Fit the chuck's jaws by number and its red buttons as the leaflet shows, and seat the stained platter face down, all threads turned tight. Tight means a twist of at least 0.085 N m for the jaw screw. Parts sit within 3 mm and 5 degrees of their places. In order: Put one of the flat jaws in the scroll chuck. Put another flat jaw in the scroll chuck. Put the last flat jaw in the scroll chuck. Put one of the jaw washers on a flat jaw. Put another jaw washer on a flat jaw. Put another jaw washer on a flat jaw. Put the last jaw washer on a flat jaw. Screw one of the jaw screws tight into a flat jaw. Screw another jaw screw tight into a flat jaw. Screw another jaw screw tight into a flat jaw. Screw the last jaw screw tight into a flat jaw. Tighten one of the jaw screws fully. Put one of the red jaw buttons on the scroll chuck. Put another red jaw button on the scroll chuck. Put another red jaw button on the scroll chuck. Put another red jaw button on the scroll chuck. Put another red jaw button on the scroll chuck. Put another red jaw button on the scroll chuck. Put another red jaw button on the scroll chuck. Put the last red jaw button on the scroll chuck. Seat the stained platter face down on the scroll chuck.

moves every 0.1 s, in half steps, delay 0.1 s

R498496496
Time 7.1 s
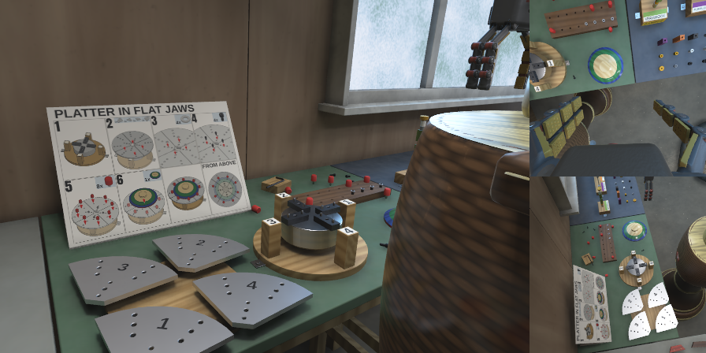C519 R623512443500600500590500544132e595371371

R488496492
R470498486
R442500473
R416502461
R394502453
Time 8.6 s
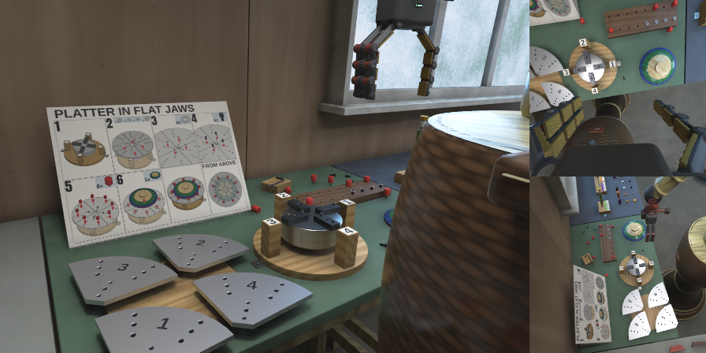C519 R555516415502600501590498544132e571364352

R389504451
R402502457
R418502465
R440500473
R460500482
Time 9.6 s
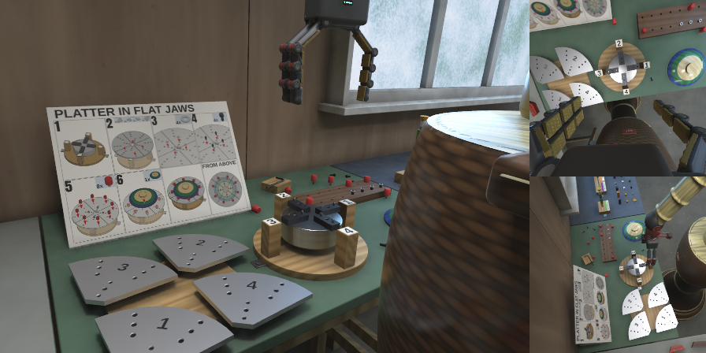C519 R526517403500600500590500544132e560364349

hold
R504496498
hold
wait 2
R498484494500498500500
R488474484500494500500
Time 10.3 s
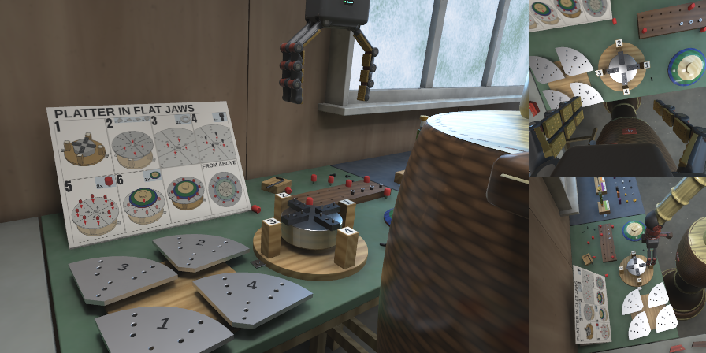C519 R526517403500600500590500544132e560364349

R462476460500486500500
R441490433500480500500
R423498419500476500500
R417498415498474500500
R415498415498474502500
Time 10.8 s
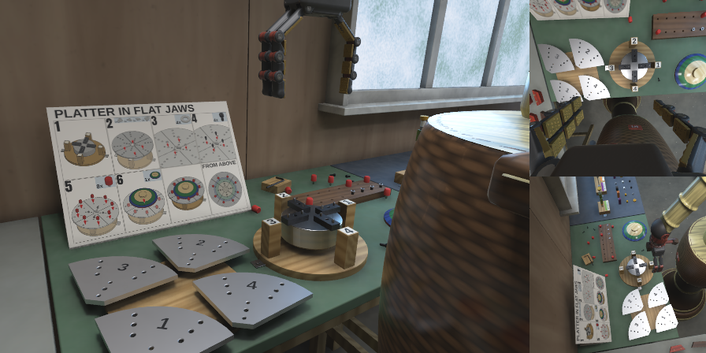C519 R515514392501600501584499555132e559363343

R417498415498474502500
R419498413498472502500
R419498413496472502500
R421506419496474504500
R429522427496474504500
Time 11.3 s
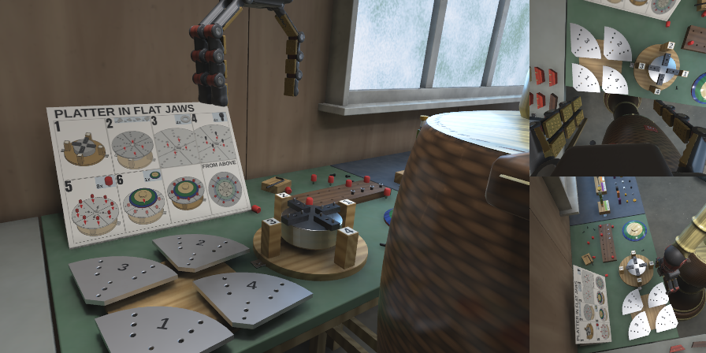C519 R493514371502600501569498572132e551364338

R443550439498474504500
R456576454498472502500
R468598464498472502500
R472608470496474502500
R476612470498474502500
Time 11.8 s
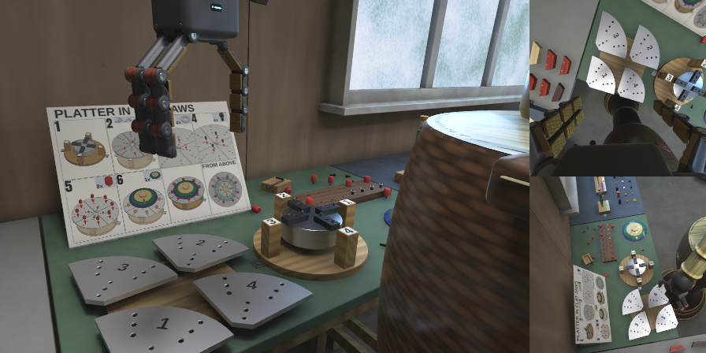C519 R479528357501600501550499586132e533371338

R476612472498474504500
R476612470500472504500
R476612470500472504500
R476610472500474502500
R476606474498476502500
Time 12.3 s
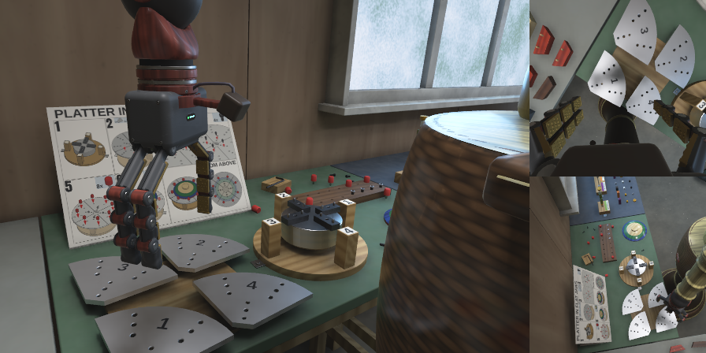C519 R472557350501600500529499596132e509390340

R480592478498478504500
R484576480500482504500
R492552486500488504500
R496534492500492502500
R500516498
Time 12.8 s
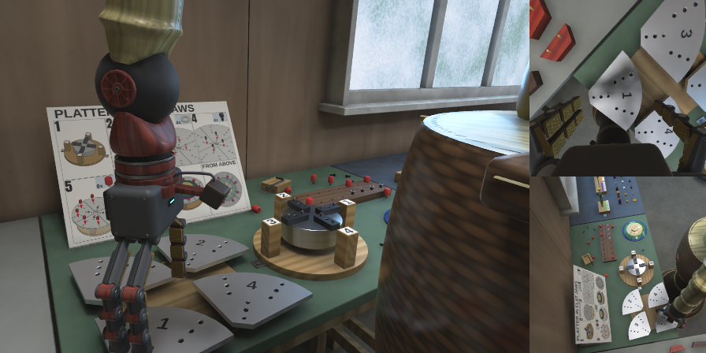C519 R466579344501600500513500599132e495409339

hold
hold
hold
hold
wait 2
R502508498
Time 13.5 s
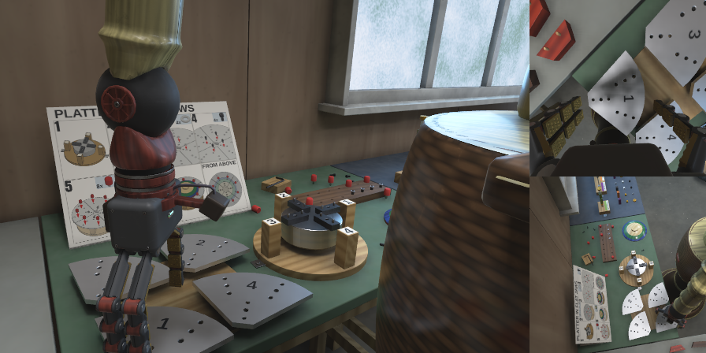C519 R466581344500600500511500599132e494411339

R500522496500502502500
R500528494
R500526496
R500520498
R502516500
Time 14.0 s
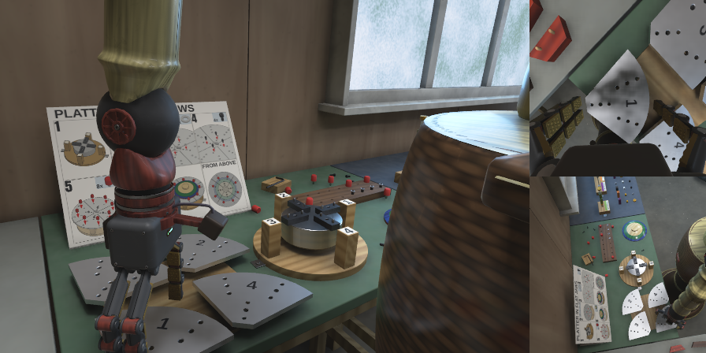C519 R466587343500600500512500599132e491415339

R502506500
hold
hold
R502496498500500500482
hold
hold
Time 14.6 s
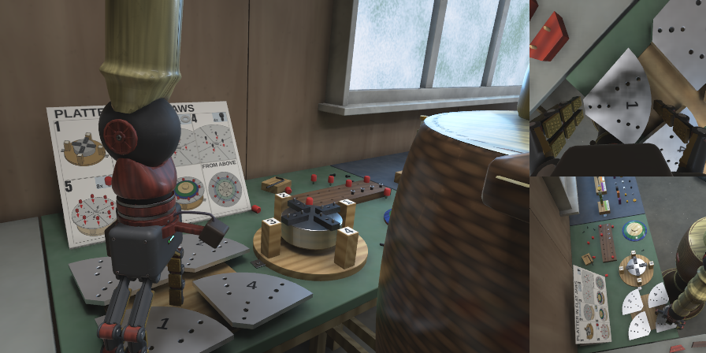C519 R466589343500600500512500599132e490418339

hold
hold
hold
hold
hold
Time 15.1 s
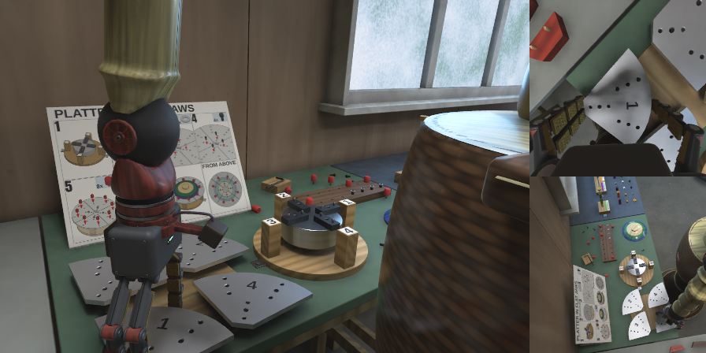C519 R466589343500600500512500599124e490418339

hold
hold
R504476500
R504452502500502500500
R510420510500508502500
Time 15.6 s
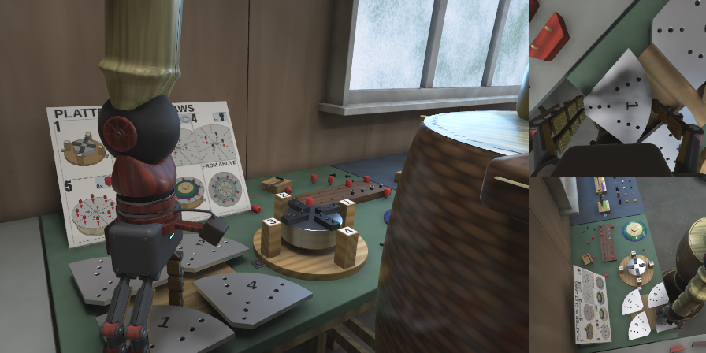C519 R466587343500600500512500599124e490417339

R522402520500516500500
R534406536500522500500
R547426551500524498500
R561458567500524498500
R571478579500524498500
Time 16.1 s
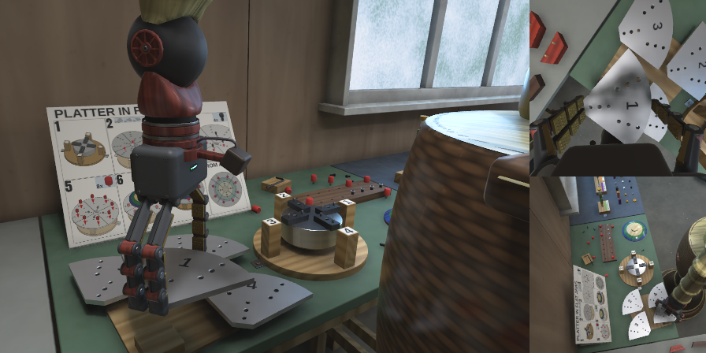C519 R473567351499600499527501596124e503399343

R579492587502524498500
R581496589502524498500
R583498587502522498500
R583496587502524498500
R581496589502524500500
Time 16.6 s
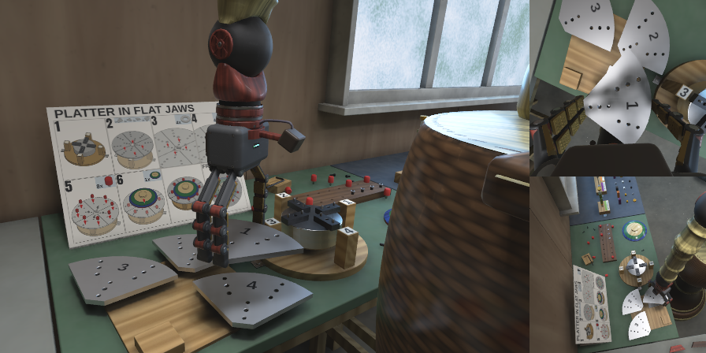C519 R492566373500600499546501589124e514396359

R579496589502524500500
R581496589502524498500
R581496589502524498500
R583498589502524498500
R581498589502524498500
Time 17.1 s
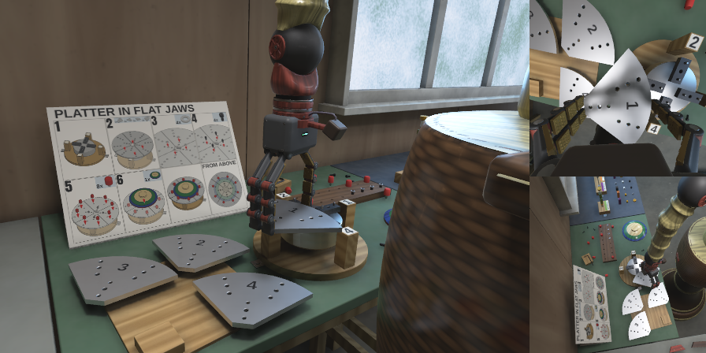C519 R512566395499600499563501577124e528395375

R581496589502524498500
R581496589502524498500
R581496589502524498500
R579496587502522498500
R569496577502520498500
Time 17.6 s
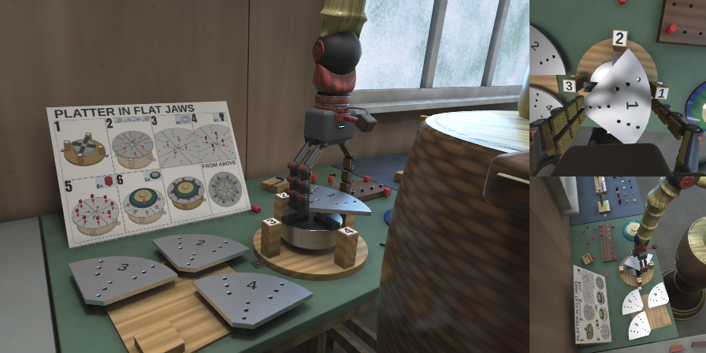C519 R531566417499600500578501563124e544397389

R557498563502516498500
R538504540502510498500
R520510520502506498500
R506508504
R502502500
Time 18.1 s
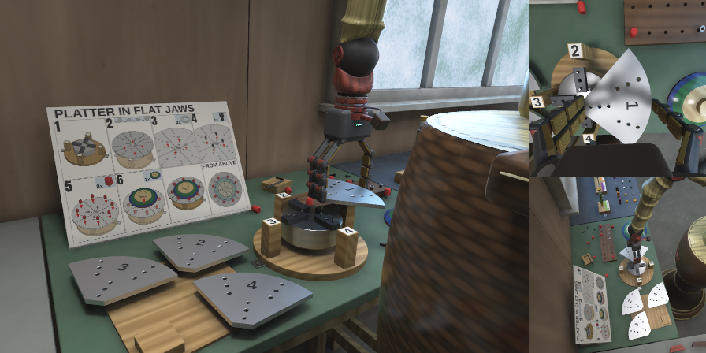C519 R542568429500600500584500554124e553399396

hold
hold
hold
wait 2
R502500500
R502506502
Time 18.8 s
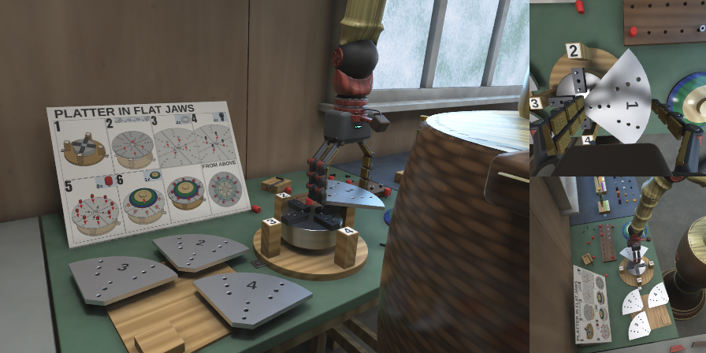C519 R542568429500600500584500554124e552400396

R502508502
R502508502
R502506498
R502508498
R502506498
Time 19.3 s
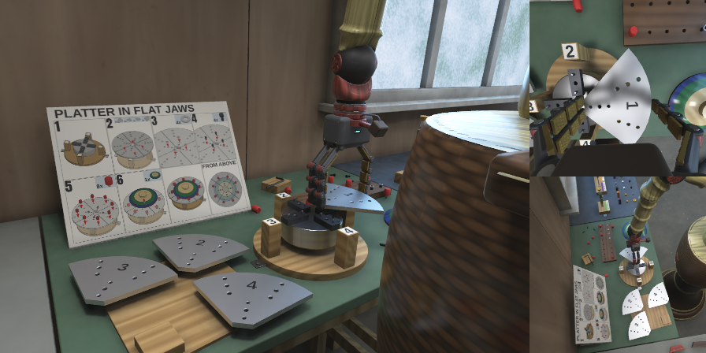C519 R542571429500600500584500554124e552402398

R502506498
R502502500
R502498500500498500500
hold
hold
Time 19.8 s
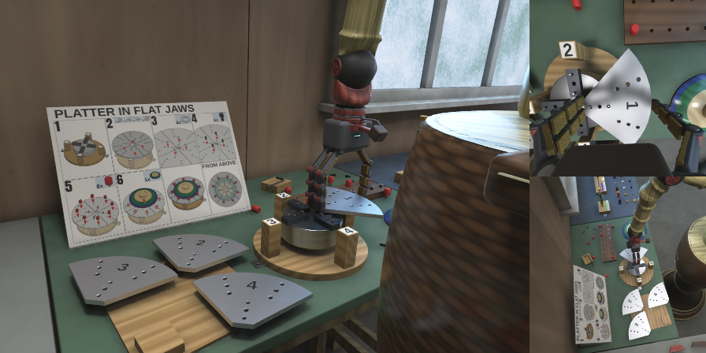C519 R542573429500600500584500555124e552404399

R502498498500500500510
hold
hold
hold
R502498500
hold
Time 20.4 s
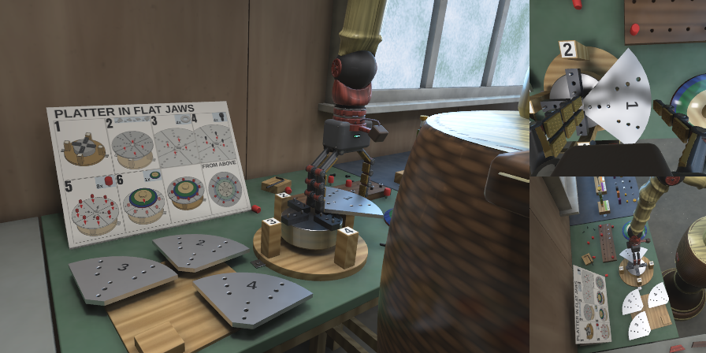C519 R542573429500600500584500555132e552404399

hold
hold
R500478496500506500500
R492462494500514500500
R466462486500536500500
R438478471500558500500
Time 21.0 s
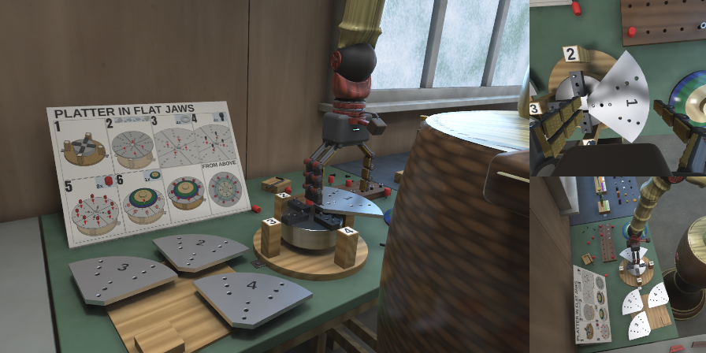C519 R541569429500600500587500549132e552401397

R410490461500574500500
R396494457500582500500
R390496453500586500500
R390496453500588502500
R392498453500588502500
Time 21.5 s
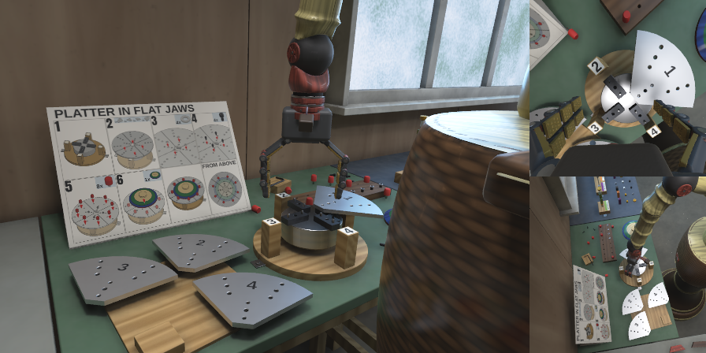C519 R517567420501600501599499484132e538399389

R394498453500586502500
R392498455500586502500
R390498455500586502500
R392498453498588502500
R394500455500586504500
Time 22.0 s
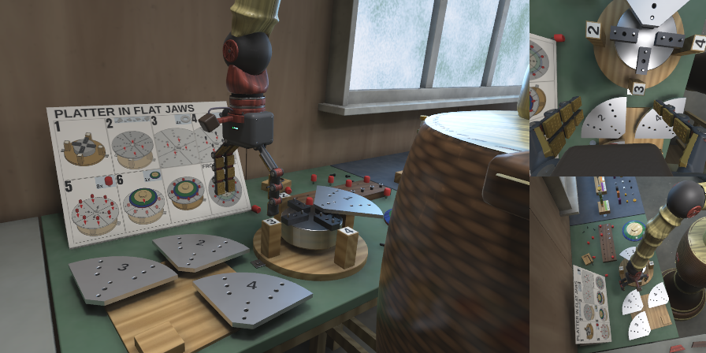C519 R489567408501600501560500420132e520402380

R412516461500582502500
R432534471500574502500
R458548480498562502500
R476552490500550504500
R490542494500534502500
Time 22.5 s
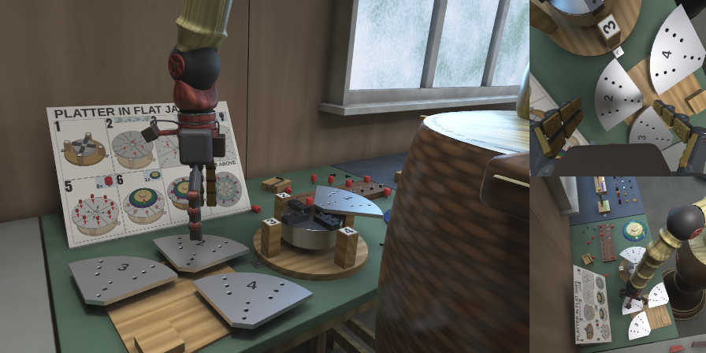C519 R470575401501600500500500400132e507410374

R498528496500518502500
R498512498
R502504498502502502500
hold
hold
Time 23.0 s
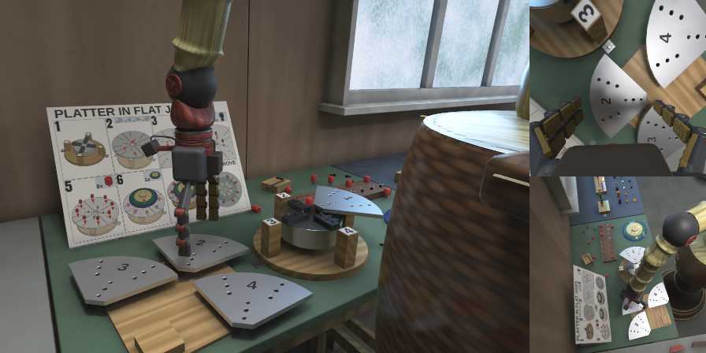C519 R469581400500600500488500401132e504416375

hold
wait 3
R502508498
R500520498
R500528498498498500500
R500526500
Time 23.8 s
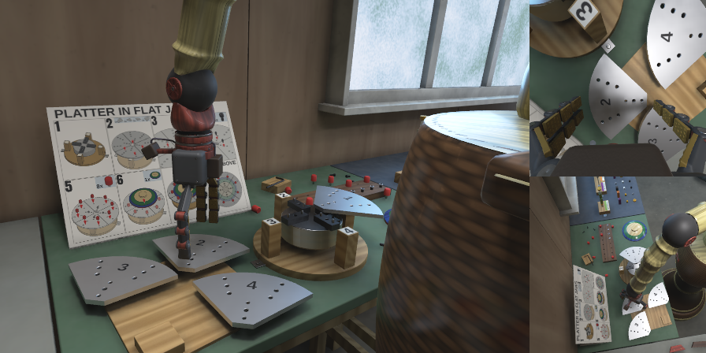C519 R469583400500600500488500401132e503417376

R502522500
R504516498
R504508498
hold
hold
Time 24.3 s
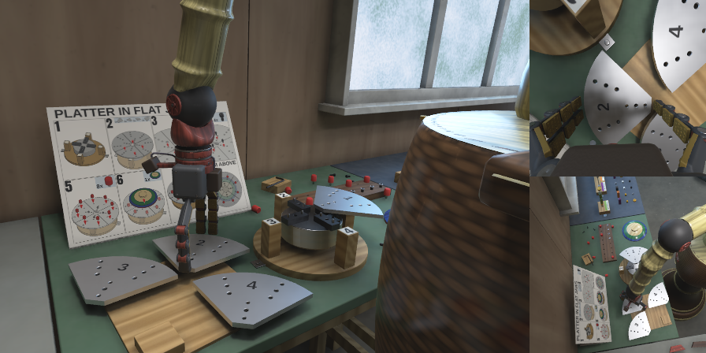C519 R469589400500600499489499401132e501422377

R502496498500500502482
hold
hold
hold
hold
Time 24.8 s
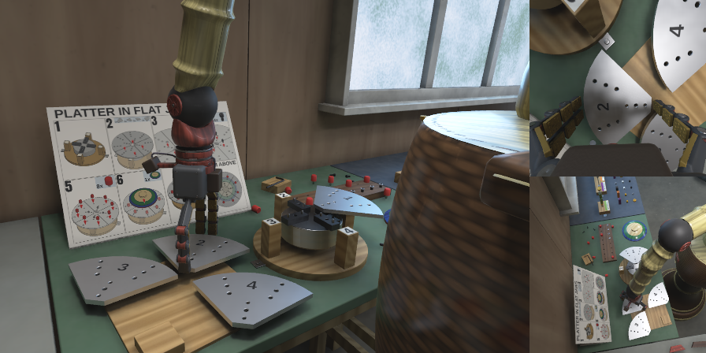C519 R469589400500600499489499401130e502422377

hold
hold
hold
hold
hold
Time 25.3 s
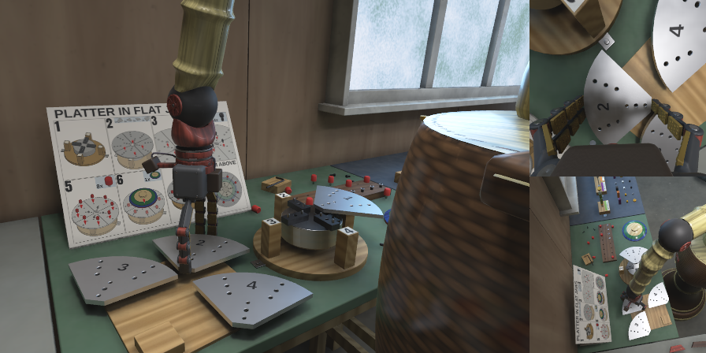C519 R469589400500600499489499401123e502422377

R504474500
R506450502500498500500
R512418510502488500500
R526402516500476500500
R544406532500468500500
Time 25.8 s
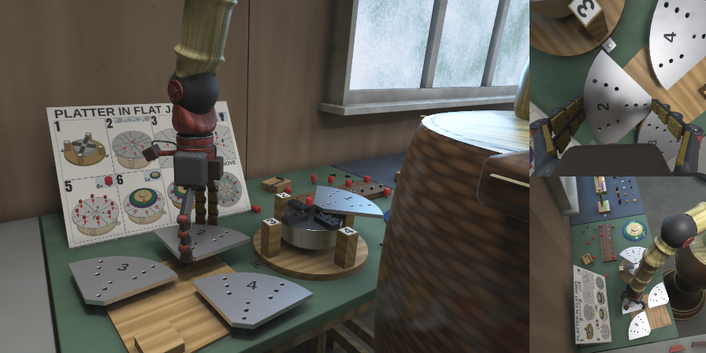C519 R470581401500600500492500400123e505415376

R562430545500466500500
R579462561500464498500
R591482569500464498500
R597494573500466498500
R599496573500466500500
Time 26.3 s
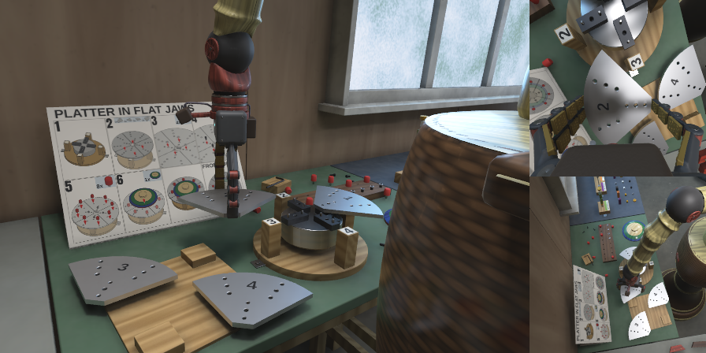C519 R485567413499600500522500402123e519403381

R599496571502466500500
R595494567502466498500
R585494559502470498500
R569496551502476498500
R546504532502484498500
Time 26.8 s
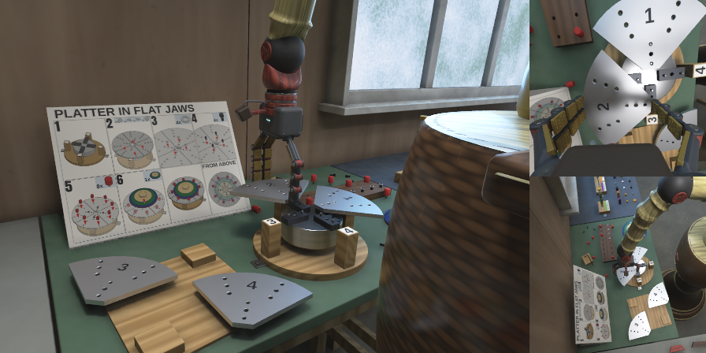C519 R509567430499600499549500413123e533403392

R524510516502492498500
R508508504
hold
Re496502514
hold
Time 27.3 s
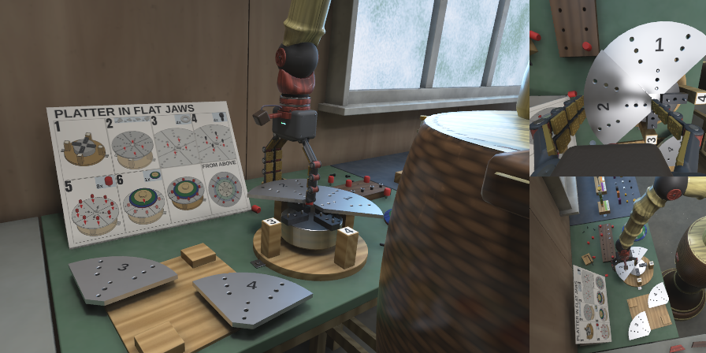C519 R515569435501600500555500416123e537405395

hold
hold
hold
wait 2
R502500500
R502506502
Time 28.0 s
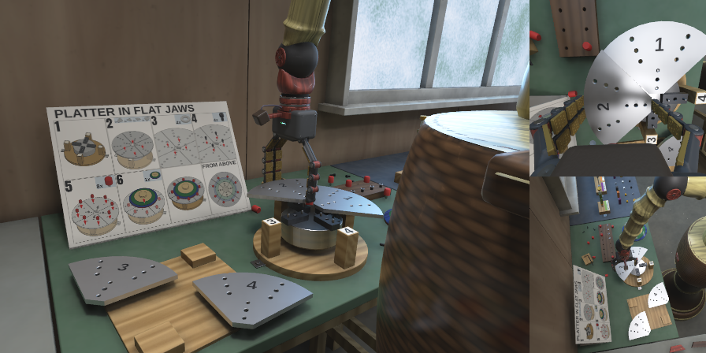C519 R515569435500600500555500416123e536405396

R502510502
R502510502
R502510500
R502508500
R502504500
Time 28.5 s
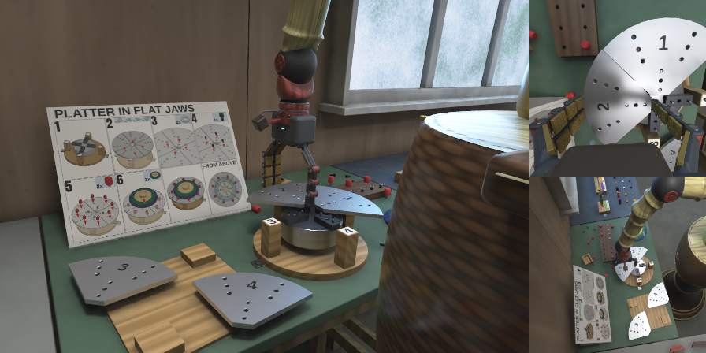C519 R515572435501600500555499416123e535407397

hold
hold
R502502500500500502510
hold
hold
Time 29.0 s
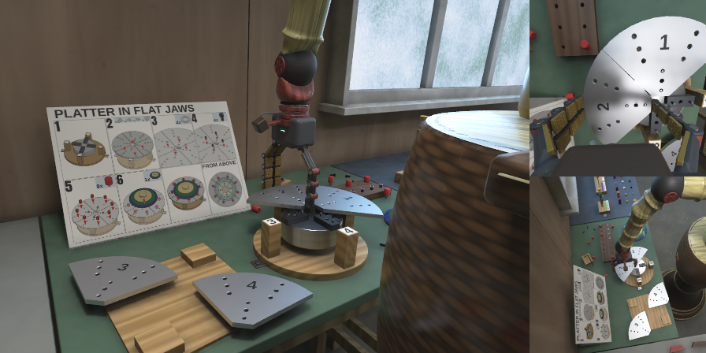C519 R515573435500600500555500416123e535408398

hold
hold
hold
hold
hold
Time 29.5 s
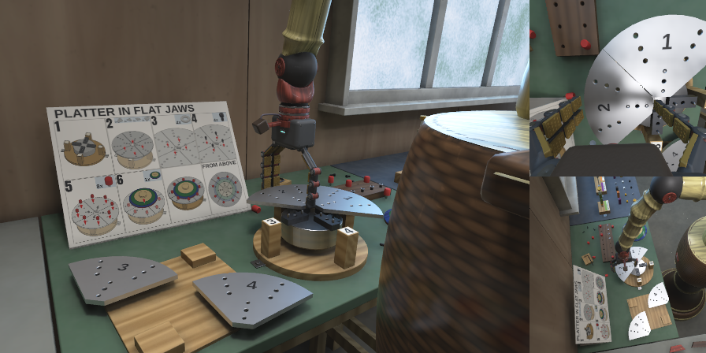C519 R514574435500600500555500416132e535408398

hold
hold
R500478498
R492460492500504500500
R466458472500510500500
R441476447500516500500
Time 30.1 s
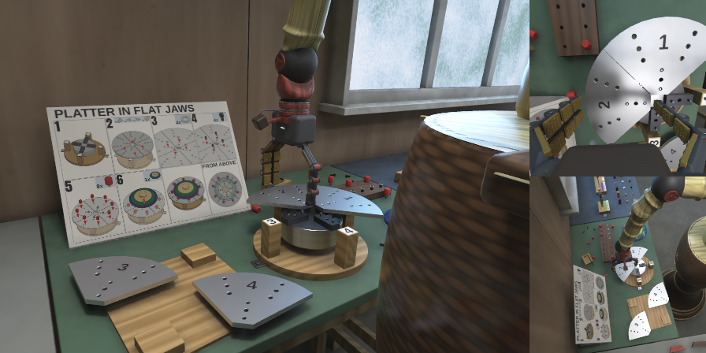C519 R514570435500600500554500416132e536405396

R419492431500520500500
R409496427500522500500
R407498425500524500500
R407498425500522500500
R409498425498522502500
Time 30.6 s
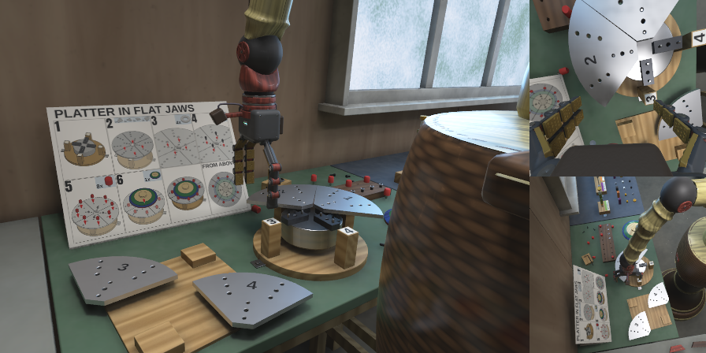C519 R494568419501600501539500408132e523403385

R409496425498522502500
R409496425498524502500
R409496425500522502500
R407496425500522502500
R409496425498522502500
